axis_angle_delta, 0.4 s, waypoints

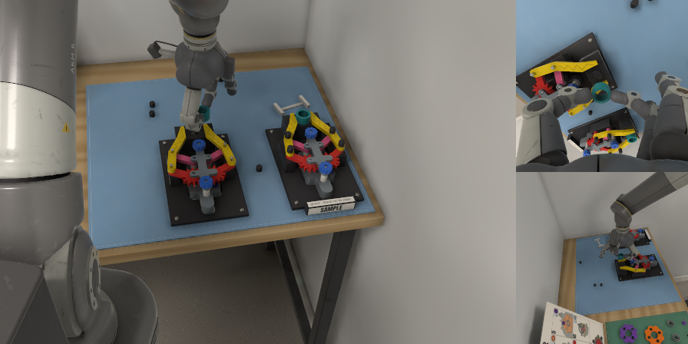R 633 -61 898, 5 0 -100, 99 -15 5, 27, tips 0 -27 158, 30 98 175, 0 23 160, -30 97 176. Base. Camera -263 -258 1658, 70 6 -71, 14 -99 5

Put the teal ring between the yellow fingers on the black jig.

position: -0.3 1.6 -2.7; rotation: 0.37 0.88 -0.28 0.6; gripper: 1.2; thumb: 0.0 0.4 -0.1; index: 0.0 -0.2 0.1; middle: 0.0 -0.7 -0.3; ring: 0.0 0.0 0.0
base: 0.0 0.0 0.0
